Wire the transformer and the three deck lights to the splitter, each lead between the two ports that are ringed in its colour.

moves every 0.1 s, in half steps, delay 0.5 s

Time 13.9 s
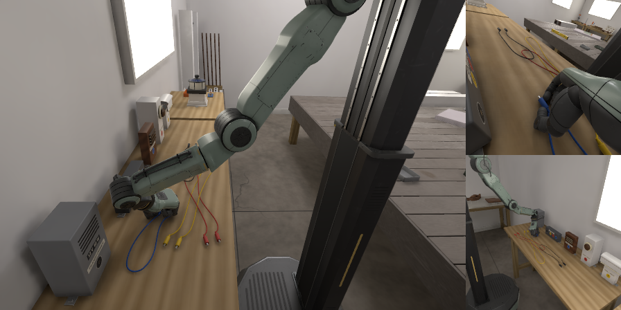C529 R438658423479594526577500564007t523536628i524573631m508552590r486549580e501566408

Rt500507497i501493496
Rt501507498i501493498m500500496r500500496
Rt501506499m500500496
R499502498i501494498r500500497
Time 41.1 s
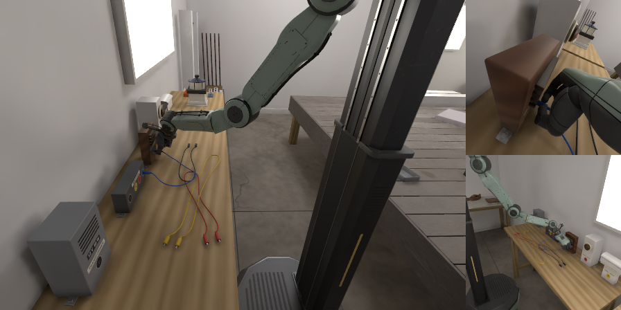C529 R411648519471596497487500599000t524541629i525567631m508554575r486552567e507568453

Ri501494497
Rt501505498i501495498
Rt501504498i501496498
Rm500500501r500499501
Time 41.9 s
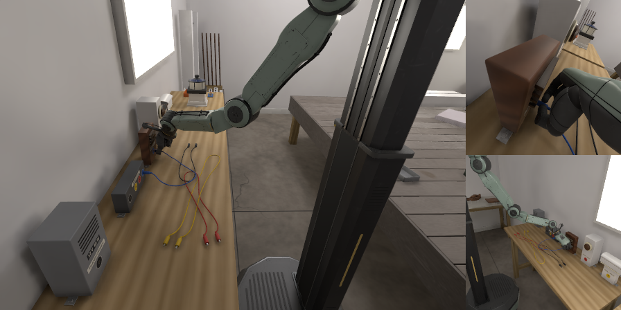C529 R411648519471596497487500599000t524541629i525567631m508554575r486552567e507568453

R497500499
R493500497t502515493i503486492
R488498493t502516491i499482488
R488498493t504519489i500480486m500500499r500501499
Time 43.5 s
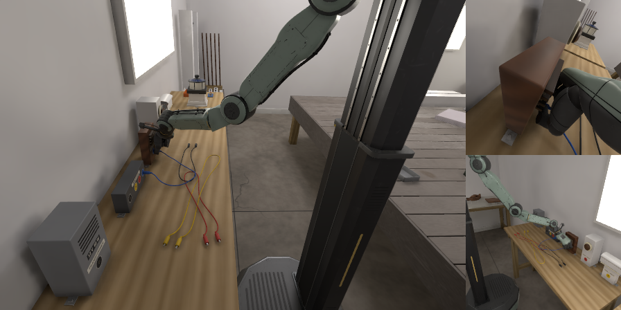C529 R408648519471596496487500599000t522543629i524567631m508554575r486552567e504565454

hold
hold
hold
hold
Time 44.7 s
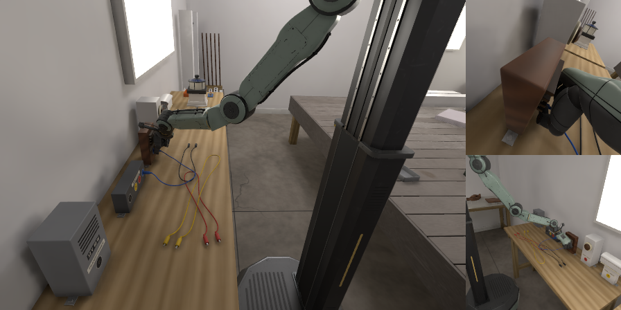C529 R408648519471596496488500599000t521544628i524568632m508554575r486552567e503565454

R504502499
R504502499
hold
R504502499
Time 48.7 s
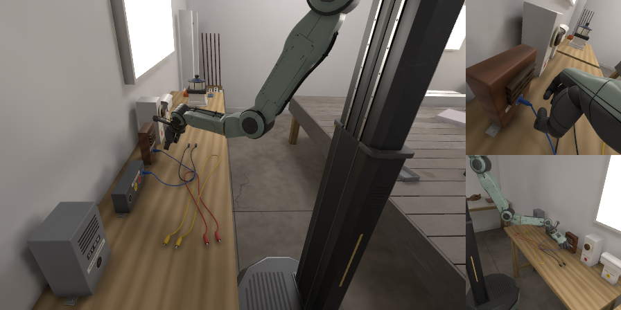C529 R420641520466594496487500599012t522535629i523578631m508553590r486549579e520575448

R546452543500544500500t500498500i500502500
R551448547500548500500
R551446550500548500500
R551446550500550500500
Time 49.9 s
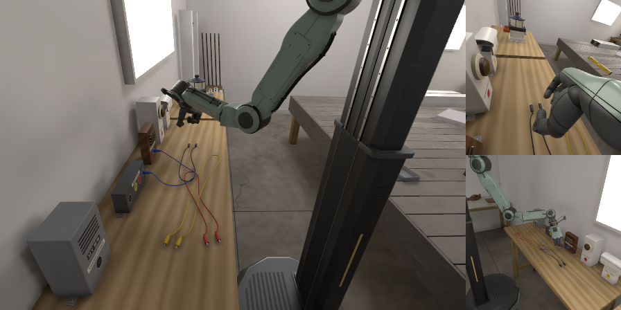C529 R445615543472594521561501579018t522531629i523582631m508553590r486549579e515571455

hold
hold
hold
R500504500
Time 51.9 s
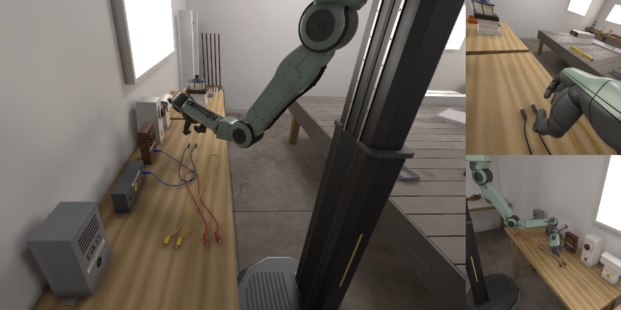C529 R449635547475594524571500571018t522531629i523582631m508553590r486549579e513593458

hold
R500500500
hold
hold
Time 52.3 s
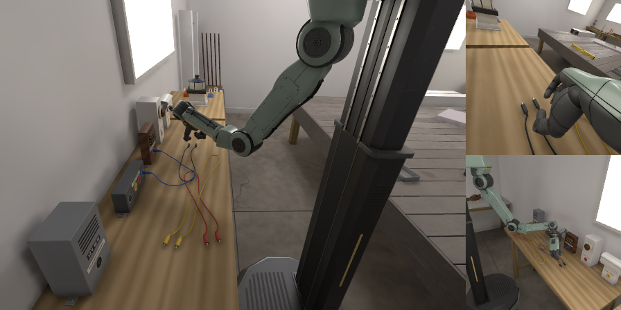C529 R449644547475594524571500571018t522531629i523582631m508553590r486549579e513602458

hold
hold
hold
hold
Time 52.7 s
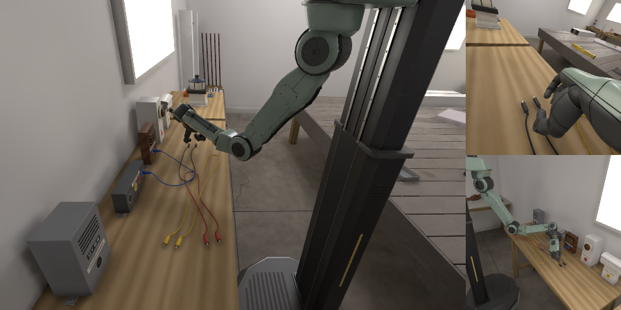C529 R449645547475594524570500571018t522531629i523582631m508553590r486549579e513603458

hold
hold
hold
R485516513500498500500
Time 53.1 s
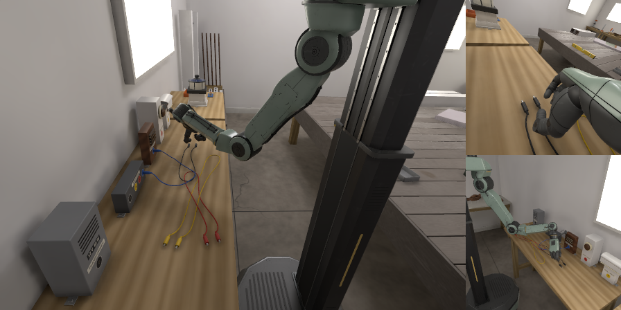C529 R449645547475594524570500571018t522531629i523582631m508553590r486549579e513603458

R468532527501494497500
R460544534501492497500
R464548532500492500500
R479544519
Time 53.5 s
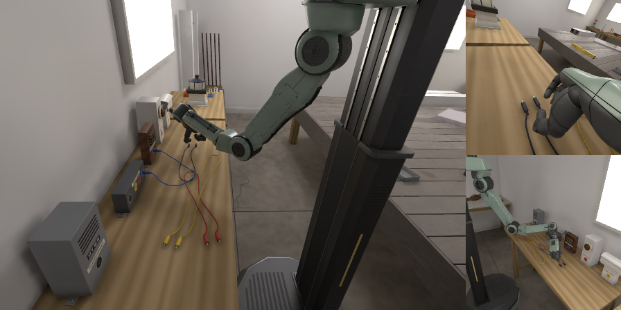C529 R449645547475594524570500571018t522531629i523582631m508553590r486549579e513603458

R495536506501498502500
R500522500
hold
hold
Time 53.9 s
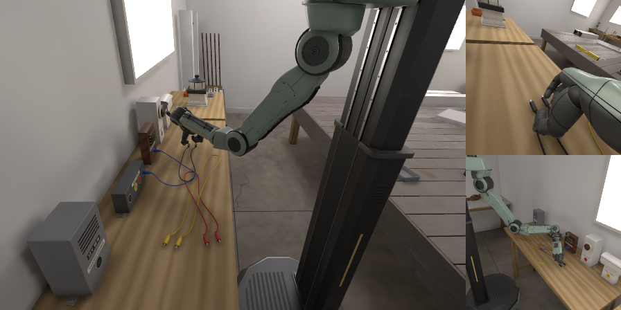C529 R442653553476594523567499574018t522531629i523582631m508553590r486549579e507597463

hold
hold
Rt500499501i499500500
hold
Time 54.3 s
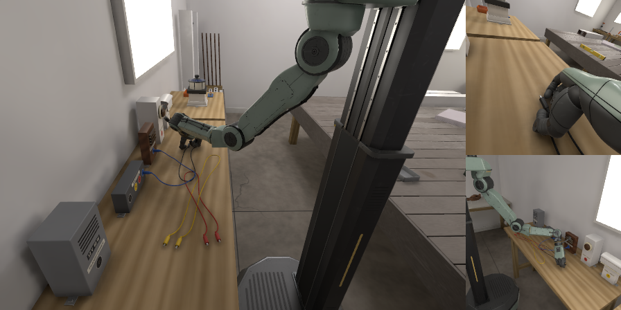C529 R441658555475594523566500575017t522531628i523582630m508553590r486549579e506596464

hold
hold
Rt500498501m499499500
Rt500502500i500497500
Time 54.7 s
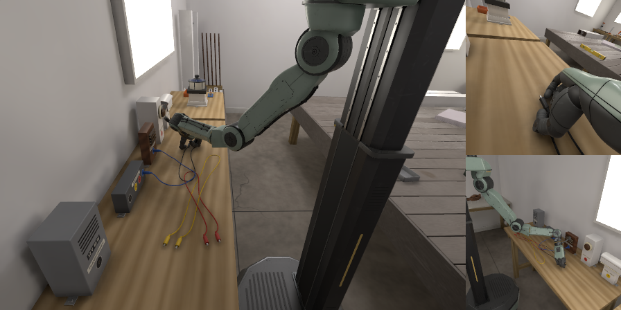C529 R440658555474594523566500575017t522531628i523582630m508553590r486549579e506596464

Rt500504500i501495500
hold
Rt500504500i501495500m501501500
Ri500495500
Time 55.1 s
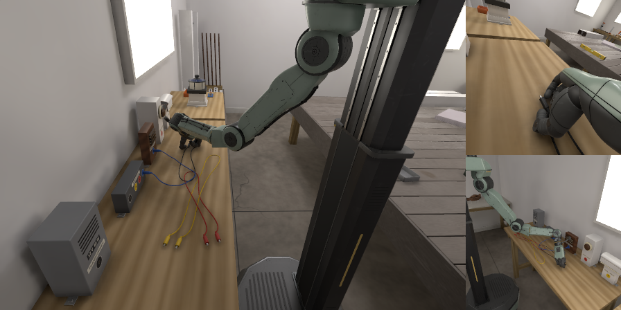C529 R440658555474594523566500575017t522531628i523582630m508553590r486549579e506596464

Ri500495500
Rt499502500i500495500
Rt500503500i501495500
Rt500499500i501495500
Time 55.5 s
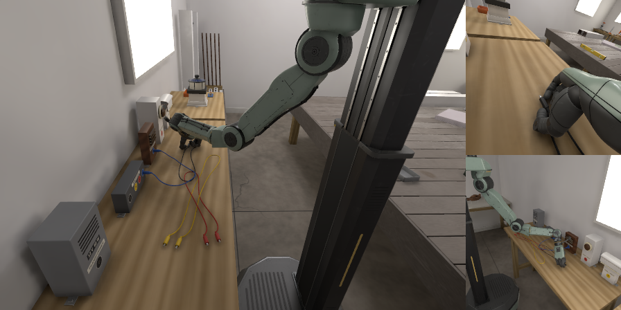C529 R440658555474594523566500575012t523534628i524578630m507552590r486549579e506596464

Rt500501500i500498499
Rt500504498i500497497m500500496r500500497
Rt501508497i501495496
Rr500500496
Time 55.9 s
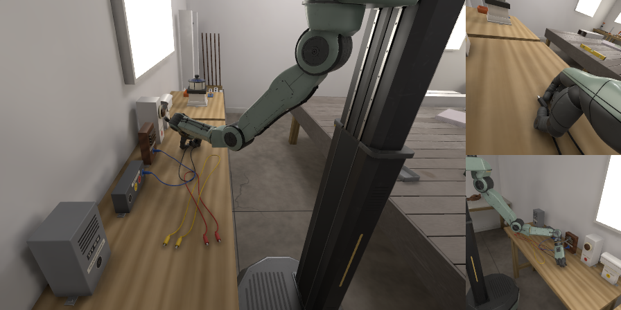C529 R440658555475594523566499575007t523536628i524572631m508553589r486549579e506596464

Rt501507498i501494498m500500496r500500497
Rt500506499r500500497
Rm500500496r500500497
Rt500507498i501493498m500500496r500501497
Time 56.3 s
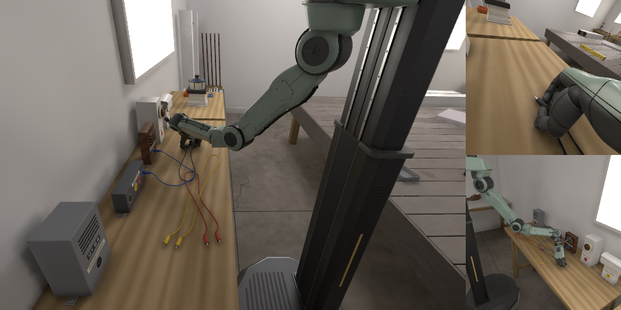C529 R440658555475594523566499575002t523539627i525568629m508553587r486549577e506596464

Rr500501497
Rt501507498m500500496r500501497
hold
Rm500500497r500501497
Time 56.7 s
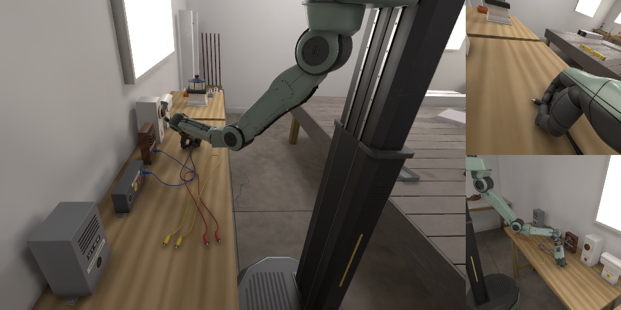C529 R441658555475594523566499575000t523541627i525567629m508553583r487549574e506596464

hold
Rm500501498r500501498
hold
hold
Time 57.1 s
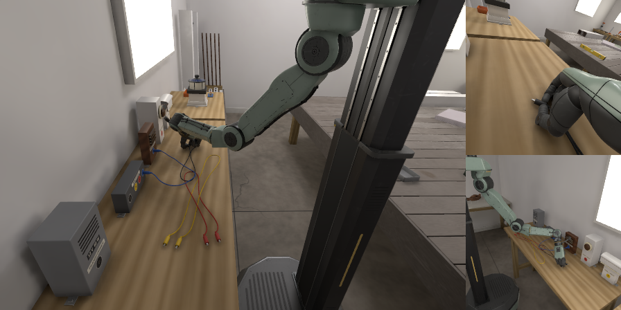C529 R440658555474594523566500575000t523542627i525567630m508553579r486550570e506596464

hold
R502500499
R502486499
R500468493500498500500t501506498r500501500
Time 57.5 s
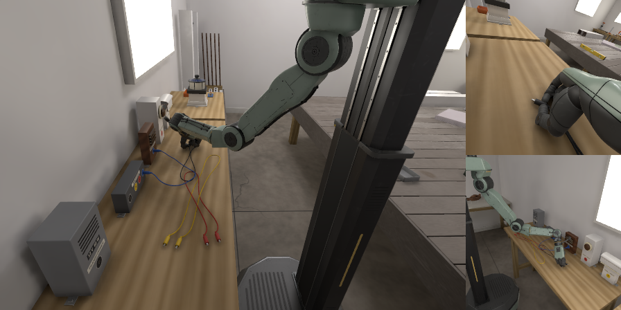C529 R440658555474594523566500575000t523542627i525567630m508554576r486551568e506596464

R498448475500496500500t501503499i501496498
R498442451500492500500t501502499i501497498
R494448424500486500500t501503498i501496498
R492462406499482498500t501505498i501495498
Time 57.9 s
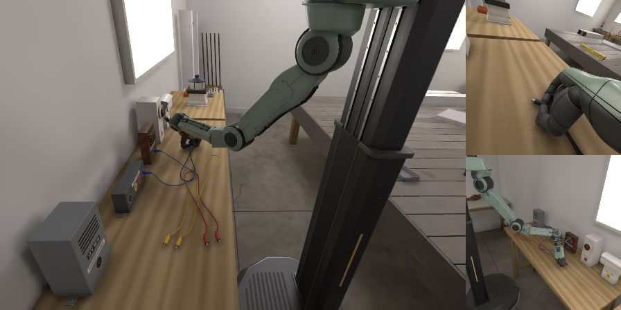C529 R441658555475594523566500575000t523542628i525567630m508554576r486551567e506597464

R492474399499482498500t501506497i501494497
R492484396500482500500t501507497
R491490395500480500500t501508497i501493496
R490494393500480500500
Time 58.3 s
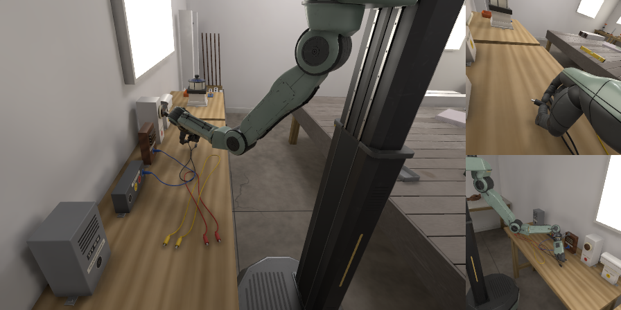C529 R440647547473594522562500578000t523541628i525567630m508554576r486552567e511602457

R492498392497480499500t501509497i501491496
R492502392497480499500t501509496
R491502395500482500500
R491500395500482500500
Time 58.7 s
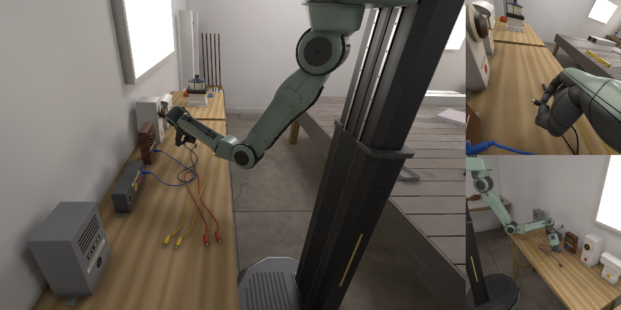C529 R438641525471594518551499586000t523541628i525567630m508554576r486552567e518609445

R492500392497480499500
R492502392497480499500
R490502393498480501500
R491502395500480500500
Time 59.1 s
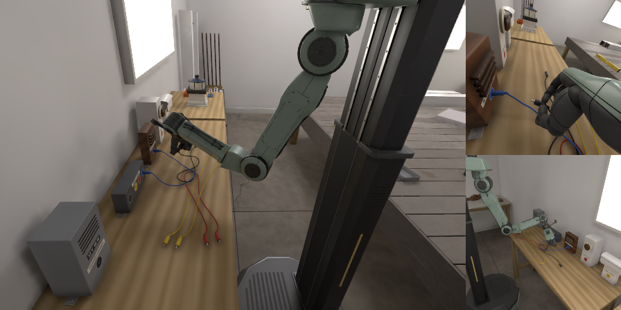C529 R436641501469594513538499593000t523542629i525567631m508554576r486552567e525613436

R491504395499480498500
R490506393497480499500
R490508393498480501500
R492512396498480501500
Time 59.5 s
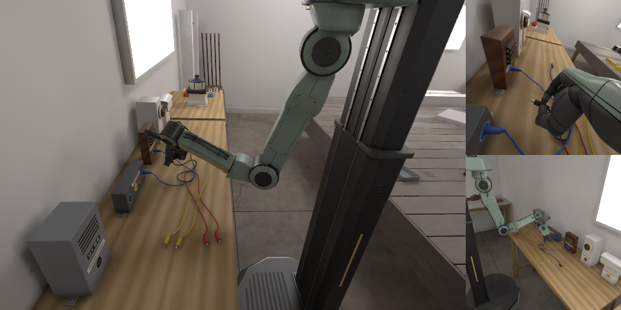C529 R433641474467594508523499597000t523542629i525567631m508554576r486552567e531615429

R493520401497482499500
R492526411497484499500
R493524430499486498500
R496518452499490498500
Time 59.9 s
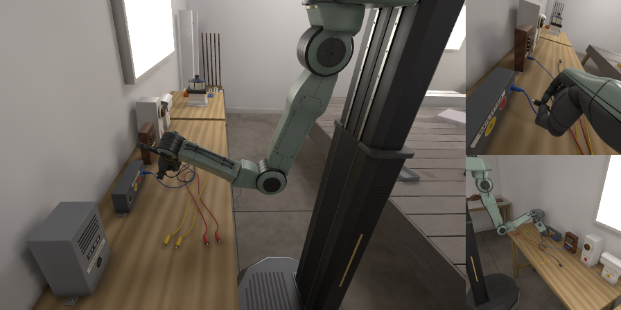C529 R431642454466594504510499600000t523542629i525567631m508554576r486552567e534616424

R497508478t502508496i502492495
R499502496498498501500t501505498i501495497
Rt501504499i501496498
Rt501504498
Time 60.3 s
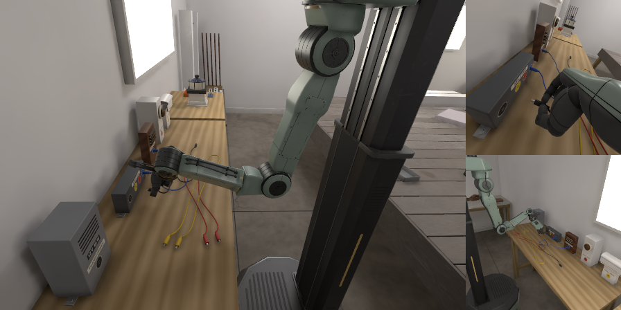C529 R430646433466594500497499600000t523542629i525567631m508554576r486552567e535616421

Rm500500501r500500501
hold
hold
hold
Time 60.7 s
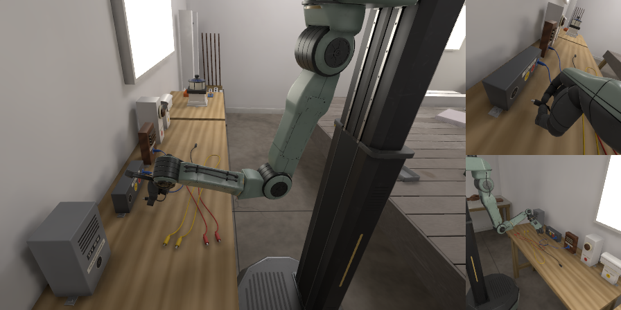C529 R429648429466594498494500600000t523541629i525567631m508554576r486552567e536616421

hold
hold
hold
R477502499499502496500
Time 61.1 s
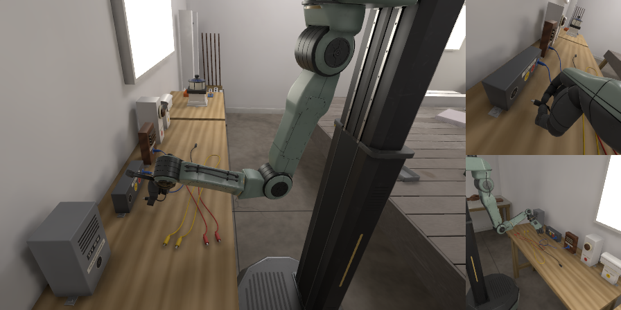C529 R429648429466594498494500600000t523541629i525567631m508554577r486552568e535616421

R454502497499504491500
R450502498t501505498
R459500497501500497500t501504498
R474498498t502505498i501495497
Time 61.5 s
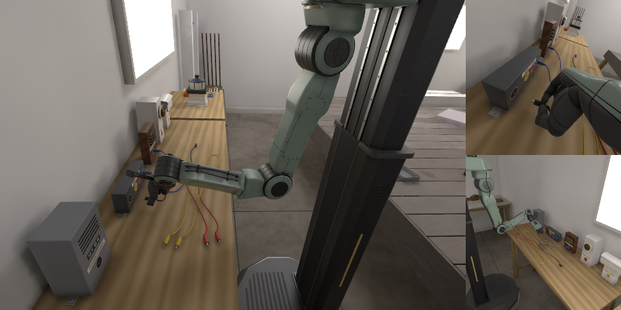C529 R429648429466594498494500600000t523541629i525567631m508554577r486552568e535616421

R487498499t501504498i500496498m500500499r500500499
R492500498
R493500500m500499500
R493500500t501505498m500500501
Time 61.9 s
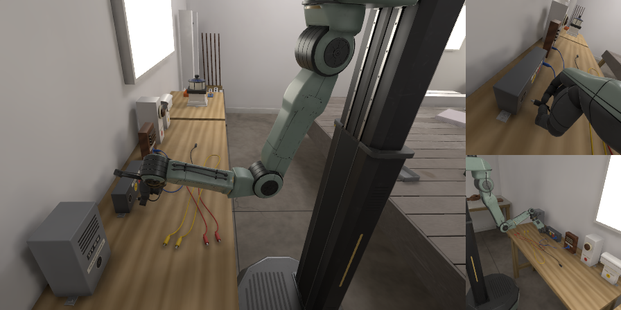C529 R421649429470595498496500600000t523541629i525567631m508554577r486552568e524613419

R494500499t501506498i501495497
Rt501504498i501496497
Rr500500501
hold
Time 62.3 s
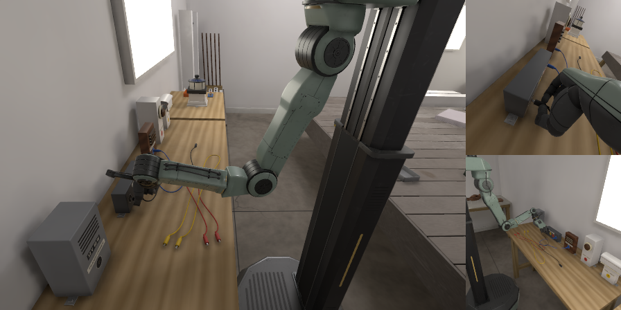C529 R418648428470596498495500600000t523541629i525567631m508554576r486552567e522612418

hold
Rt501505498i501495498
Ri501496498
hold
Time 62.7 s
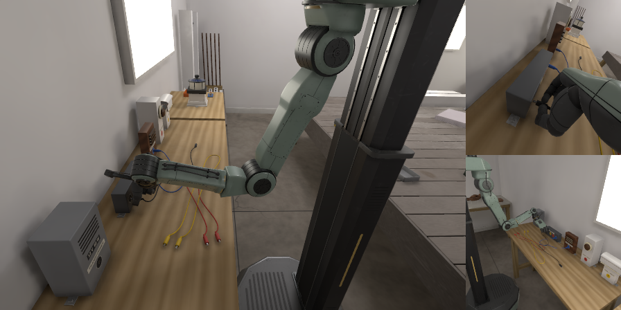C529 R417648428470595498495500600000t523541629i525567631m508554577r486552567e522612418

hold
Ri501495497m500500499
Rt501506498i501494497r500500499
Rt501507497i501493496
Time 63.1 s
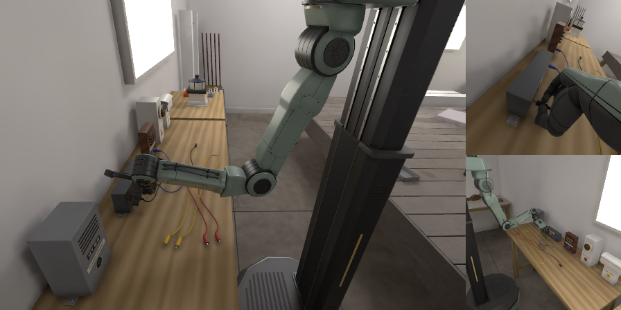C529 R417648428470595498495500600000t523541629i525567631m508554577r486552568e522612418

Rt501508497i501492496
Rt501509496i501491495
Rt502514493i503487492m500500501r500499501
Ri503487493
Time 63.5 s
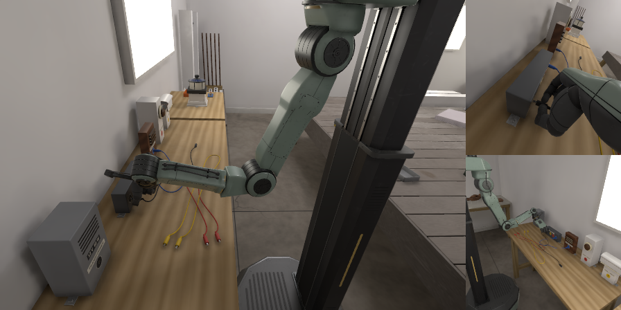C529 R417648428470595498495500600000t524541629i525567631m508554577r486552568e522612418

R497500499t502514493i502486492m500500499
R492500496t503517491i498482488m500500499r500501499
R489500495t504519490i499480486
R489500495t502517491i501484490
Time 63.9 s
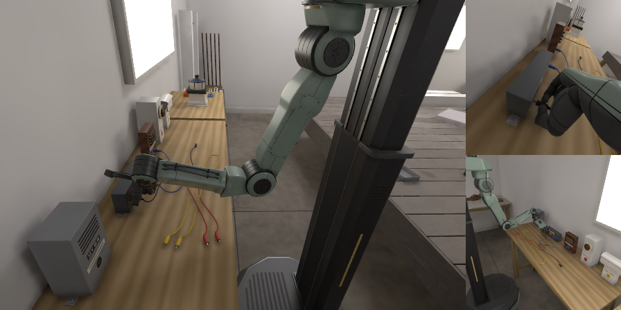C529 R417648428470595498495500600000t523541629i525567631m508554576r486552567e522612418

R491500497t503520489i503481487
R493500497t504522487i505479485
R493498497t504524485i505477483
R492498496
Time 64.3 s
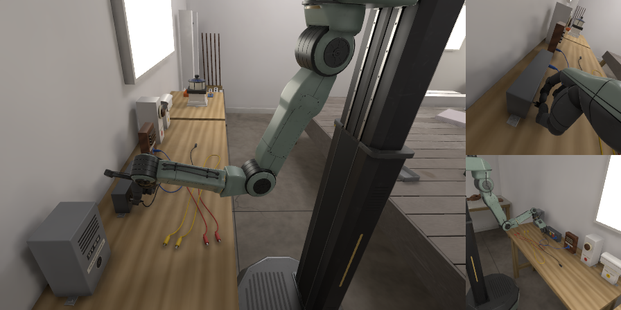C529 R416648428470595498495500600000t523548626i527561628m508554576r486552568e520611418

Rt505524484i506478482
Rt504520487i505482486m500501497r500501498
Rt503516490i504486489r500501497
Rt502512492i503490492m500501497
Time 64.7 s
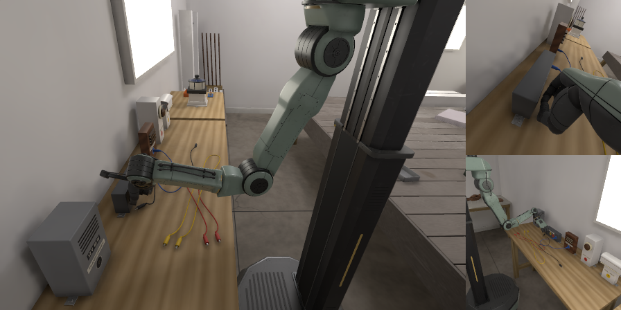C529 R414648427470596498495500600000t522549627i526561629m508554576r486552567e519610417

Rt502507495i503494495m500501497r500501497
Rt501502498i502498498m500501497
Rt500497500i500502500
Rt500496501i497504502m500499503r500500502
